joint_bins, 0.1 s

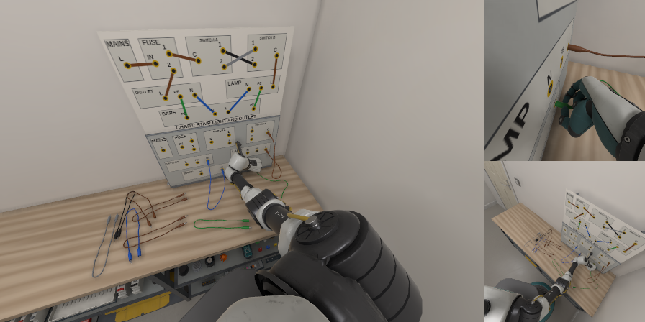R joints 33 21 40 -31 -66 133, 512 -578 62, 42 -26 -87, -52 -85 0, 0, tips 15 36 105, 19 56 109, 6 45 62, -10 43 56, -22 42 50. Torso joints 462. Base. Head -43 43. Camera 50 -62 750, 53 -50 -68, -68 -73 0

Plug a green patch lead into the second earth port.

126 128 133 129 125 127 14 128 126 128 128 131 128 128 128 128 128 128 128 128 128 128 128 128 128 128 128 128
